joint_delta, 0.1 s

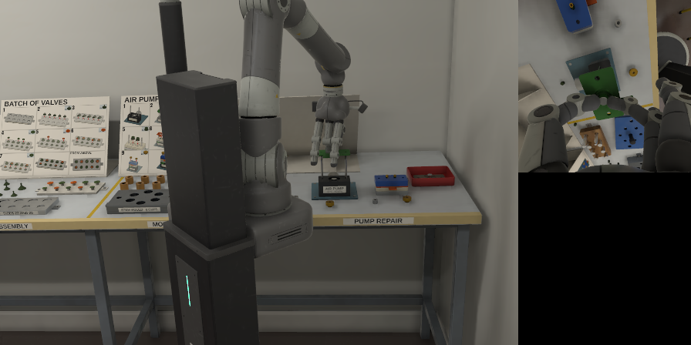R joints -46 10 -22 116 -12 64 152, 460 196 948, 0 0 -100, -85 -53 0, 10, tips 0 -19 157, 30 95 176, 0 14 160, -30 97 176. Torso joints 661. Base. Camera -698 -1167 1521, 51 79 -33, 83 -56 -5

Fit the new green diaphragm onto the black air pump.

R501504501503504492498490t500508496i500500500m500487493r500499500 B500500500
